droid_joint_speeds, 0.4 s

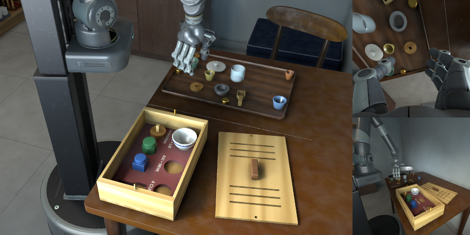R joints -41 13 -34 141 15 30 112, 402 63 134, 6 5 -100, -66 -74 -8, 84, tips 0 -55 176, 30 52 178, 0 53 178, -30 52 178. Torso joints 731. Base. Camera 357 -1231 936, -1 77 -64, 100 2 1

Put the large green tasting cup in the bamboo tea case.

[-0.56, 0.26, 0.16, -0.23, 0.09, 0.01, 0.49, 0.45, 0.000, 0.000, 0.000, 0.000, 0.000, 0.000, 0.000, 0.000, 0.000, 0.000, 0.000, 0.000, 0.000, 0.000, 0.000, 0.000]
